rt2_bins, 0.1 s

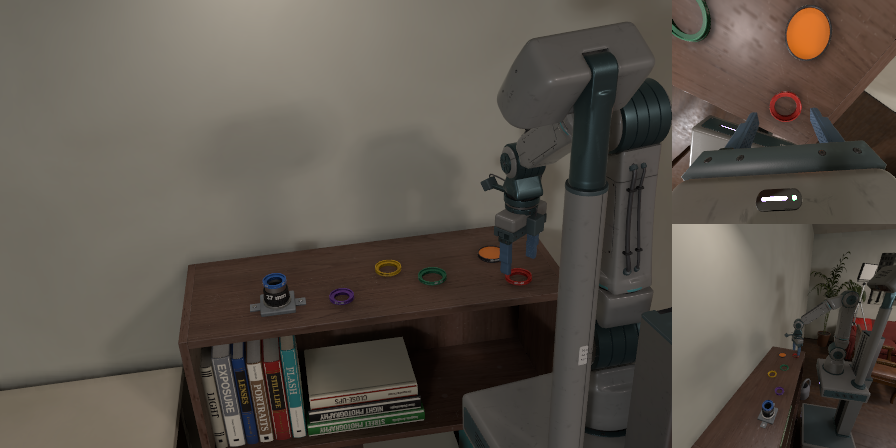R 363 12 50, 1 1 -100, 46 -89 -1, 74. Base. Camera -834 631 870, 86 -18 -47, -24 -97 -8

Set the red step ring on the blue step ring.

0 128 128 126 128 128 128 82 128 128 128
